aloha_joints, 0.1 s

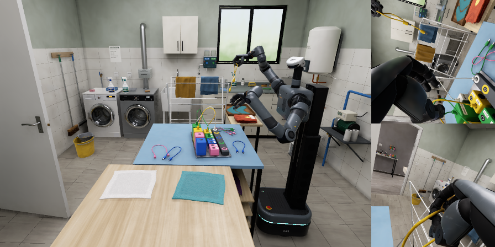R joints 124 88 -71 125 77 -98 97, 501 -197 570, 49 5 -87, 74 -54 39, 0, tips 15 42 106, 24 46 107, 6 45 64, -14 42 56. L joints 27 44 15 107 -92 84 110, 533 203 320, 63 -20 -75, -1 97 -26, 36, tips 17 -20 123, 26 -73 125, 6 -73 124, -15 -73 121. Torso joints 704. Base. Camera 743 1762 736, 9 -94 -34, -100 -10 0
[0.465, 0.761, 0.258, 1.874, -1.602, 1.463, 1.918, 0.38, 0.017, -0.020, 0.123, 0.026, -0.073, 0.125, 0.006, -0.073, 0.124, -0.015, -0.073, 0.121, 2.161, 1.531, -1.233, 2.185, 1.339, -1.714, 1.690, 0.00, 0.015, 0.042, 0.106, 0.024, 0.046, 0.107, 0.006, 0.045, 0.064, -0.014, 0.042, 0.056, 0.704, 0.000, 0.000, 0.000]

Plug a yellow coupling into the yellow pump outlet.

[0.466, 0.761, 0.258, 1.876, -1.602, 1.463, 1.919, 0.37, 0.016, -0.021, 0.123, 0.026, -0.073, 0.125, 0.006, -0.073, 0.124, -0.015, -0.073, 0.121, 2.162, 1.533, -1.232, 2.186, 1.340, -1.714, 1.689, 0.00, 0.019, 0.053, 0.099, 0.023, 0.035, 0.098, 0.006, 0.045, 0.064, -0.013, 0.042, 0.057, 0.704, 0.000, 0.000, 0.000]
